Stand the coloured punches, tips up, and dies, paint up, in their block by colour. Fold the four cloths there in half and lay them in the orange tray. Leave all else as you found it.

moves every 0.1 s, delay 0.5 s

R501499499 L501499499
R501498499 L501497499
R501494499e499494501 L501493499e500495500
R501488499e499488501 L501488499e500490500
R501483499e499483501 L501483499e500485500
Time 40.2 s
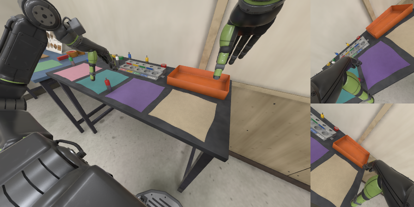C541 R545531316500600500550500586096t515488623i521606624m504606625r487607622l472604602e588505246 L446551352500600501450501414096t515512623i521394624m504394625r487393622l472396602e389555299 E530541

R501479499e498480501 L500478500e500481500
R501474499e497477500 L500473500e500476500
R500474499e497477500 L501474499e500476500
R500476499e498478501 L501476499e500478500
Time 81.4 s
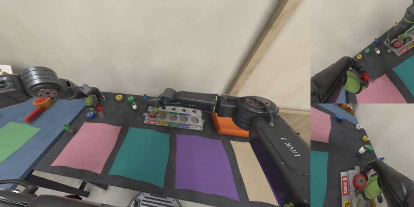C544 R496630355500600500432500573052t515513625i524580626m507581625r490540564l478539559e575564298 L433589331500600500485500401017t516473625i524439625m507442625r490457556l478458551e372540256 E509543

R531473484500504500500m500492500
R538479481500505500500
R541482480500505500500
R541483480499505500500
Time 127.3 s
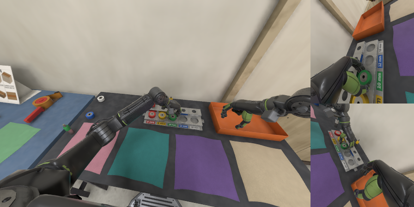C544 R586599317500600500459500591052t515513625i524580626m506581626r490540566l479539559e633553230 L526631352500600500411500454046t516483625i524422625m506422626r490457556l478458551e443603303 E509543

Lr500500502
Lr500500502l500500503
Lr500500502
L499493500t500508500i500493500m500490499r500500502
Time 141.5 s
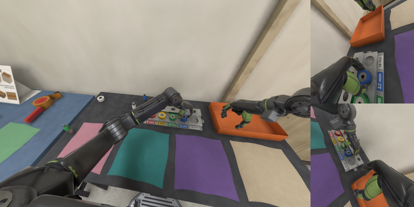C544 R586599317500600500459500591052t515513625i524580626m506581626r490540566l479539559e633553230 L542631349500600500411500455039t514479624i523425625m506425625r490457556l478458551e457600304 E509543

Lt501494499i500503499m500503499
Lt500501500i500499500m500499500
Lt500503500i499497500m500497500
Lt500504500i499495500m500495500
Lt500506500i500495500m500495500r500502504l501502502
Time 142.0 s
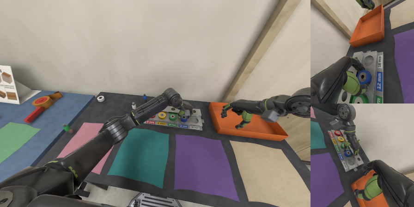C544 R586599317500600500459500591052t515513625i524580626m506581626r490540566l479539559e633553230 L542631349500600500411500455040t514480624i524425625m506424625r490457556l478458551e457600304 E509543

Lt501504500i500498500m500497500r500501503l500501503
Lr500502507l501502506
Lt501500500m500498500r500500504
Lr500501503l500500503
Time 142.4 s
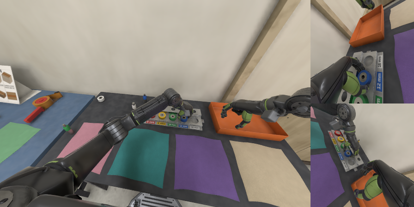C544 R586599317500600500459500591052t515513625i524580626m506581626r490540566l479539559e633553230 L543631349500600500411500455046t514483624i523422625m506422625r490457556l478458551e457600304 E509543

Lr500500502l500500502
Lm500497500r500500502l500500502
Lr500500502
L499497499t500506500i500494500m500491500r500500502
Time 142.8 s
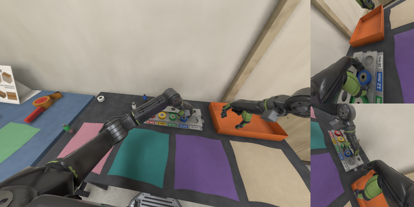C544 R586599317500600500459500591052t515513625i524580626m506581626r490540566l479539559e633553230 L543631349500600500411500455052t515487624i523420625m506420625r490459562l479461557e457600304 E509543

L499488499t500507500i500492500m500488500
L498477500m500488500r500501501
L492468499500499500500m500494500
L485464498500497500500m500502500
L471470498500493500500t500501500m500505500
L460479498500490500500
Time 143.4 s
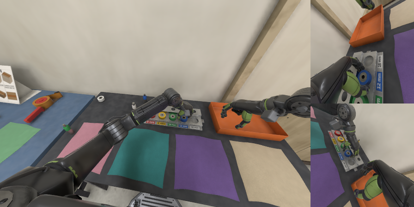C544 R586599317500600500459500591052t515513625i524580626m506581626r490540566l479539559e633553230 L542630349500600500411500455058t515489624i523417625m506416625r490459565l478461559e457599304 E509543

L453484498500489500500
L452485497500489501500
L453486497499489501500
L453486497499489500500
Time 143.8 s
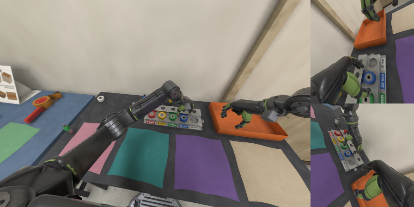C544 R586599317500600500459500591052t515513625i524580626m506581626r490540566l479539559e633553230 L538617349500600500412500452068t515493624i523412625m506409625r490460566l479461559e452596307 E509543

L453490501499489500500
L452494506499488501500
L452497511500487501500
L453499513500487500500
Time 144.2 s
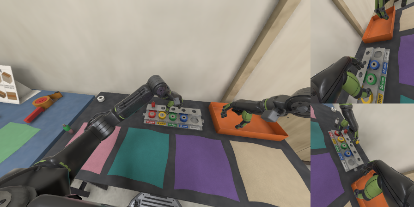C544 R586599317500600500459500591052t515513625i524580626m506581626r490540566l479539559e633553230 L519610348500600501421501438067t515494624i523412625m506412625r490460566l479461559e437597306 E509543

L453500513500488500500
L453499513500488500500
L453499513500487501500e473494490
L453499514499487501500e474493489
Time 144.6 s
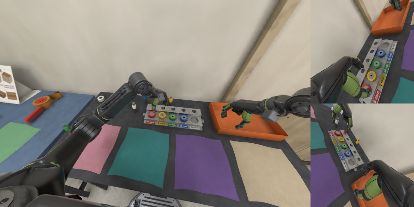C544 R586599317500600500459500591052t515513625i524580626m506581626r490540566l479539559e633553230 L499606349500600500434500425067t515494624i523412625m506412625r490460566l479461559e423597303 E509543

L453500514499487500500
L453500514500487500500
L453500513500487500500
L454500513500487500500
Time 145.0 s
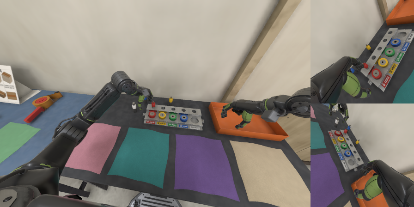C544 R586599317500600500459500591052t515513625i524580626m506581626r490540566l479539559e633553230 L480606355500600500449501414067t515494624i523412625m506412625r490460566l479461559e411596298 E509543

L454500514500487501500
L454500515500488501500
L456503518500489500500
L459505521500490500500
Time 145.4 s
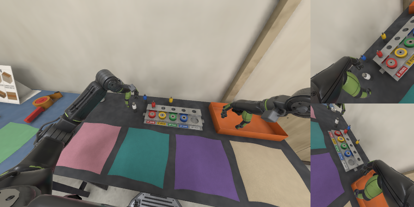C544 R586599317500600500459500591052t515513625i524580626m506581626r490540566l479539559e633553230 L459606361500600500466500406067t515494624i523412625m506412625r490460566l479461559e402594292 E509543

L460506524500491501500
L461506526501492501500
L461507526501492500500
L461506526501492500500
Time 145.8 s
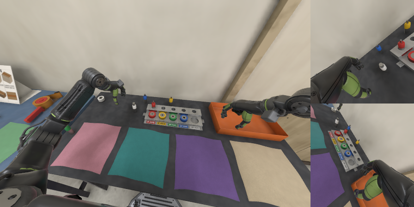C544 R586599317500600500459500591052t515513625i524580626m506581626r490540566l479539559e634553230 L440607368500600499484499401067t515494624i523412625m506412625r490460566l479461559e396592289 E509543

L461506526501491500500
L462507526500491501500
L462507526500492501500
L464508525501492501500
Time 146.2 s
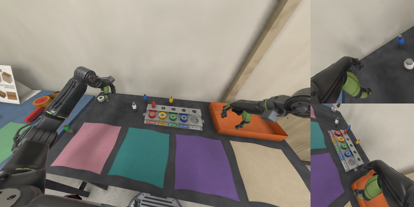C544 R586599317500600500459500591052t515513625i524580626m506581626r490540566l479539559e634553230 L420610380500600499499499400067t515494624i523412625m506412625r490460566l479461559e396590290 E509543

L470514520501493501500
L478521515501495501500
L488522508
L496520502
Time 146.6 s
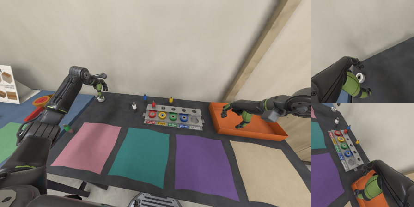C544 R586599317500600500459500591052t515513625i524580626m506581626r490540566l479539559e634553230 L405613390500600499511499401067t515494624i523412625m506412625r490460566l479461559e400586295 E509543

L501512500
hold
hold
hold
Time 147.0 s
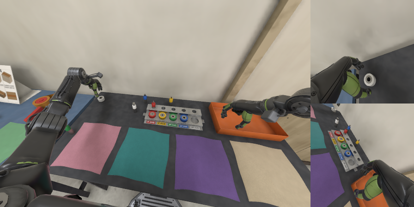C544 R586599317500600500459500591052t515513625i524580626m506581626r490540566l479539559e634553229 L393620398500600499520499402067t515494624i523412625m506412625r490460566l479461559e405584300 E509543

hold
hold
L501498498
hold
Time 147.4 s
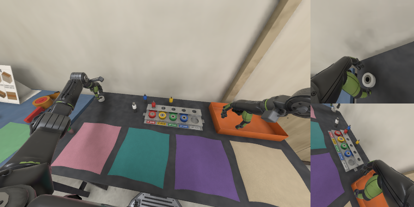C544 R586599317500600500459500591052t515513625i524580626m506581626r490540566l479539559e634553229 L392625399500600500520500402067t515494624i523412625m506412625r490460566l479461559e405585300 E509543

hold
hold
L500504498
L499508497
L499511497
